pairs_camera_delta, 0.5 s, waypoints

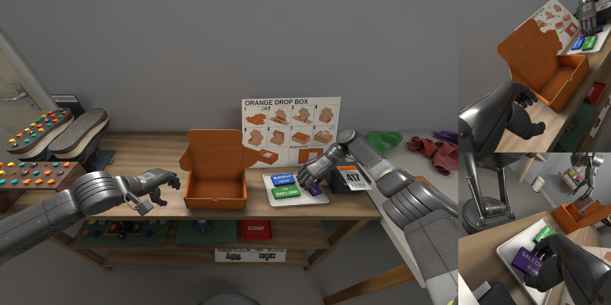R 333 131 715, -2 70 71, -92 27 -29, 43, tips 15 17 124, 21 75 125, 4 75 125, -13 74 122, -28 72 109. L -190 134 568, 14 63 76, -43 73 -53, 45, tips 15 -17 124, 21 -77 126, 4 -77 126, -12 -78 122, -28 -80 109. Base. Head 0 42. Camera 1408, 0 -72 -69

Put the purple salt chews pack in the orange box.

R: position x=+0 y=+0 z=+0 grip=-18 thumb thumb_x=+0 thumb_y=+12 thumb_z=-2 index index_x=+0 index_y=-8 index_z=-1 middle middle_x=+0 middle_y=-4 middle_z=-1 ring ring_x=+0 ring_y=-3 ring_z=-1 little little_x=+0 little_y=-2 little_z=+0 | L: position x=+0 y=+0 z=+0 grip=-1 thumb thumb_x=+0 thumb_y=+0 thumb_z=+0 index index_x=+0 index_y=+0 index_z=+0 middle middle_x=+0 middle_y=+0 middle_z=+0 ring ring_x=+0 ring_y=+0 ring_z=+0 little little_x=+0 little_y=+0 little_z=+0 | base forward=+0 left=+0 turn_left=+0.0
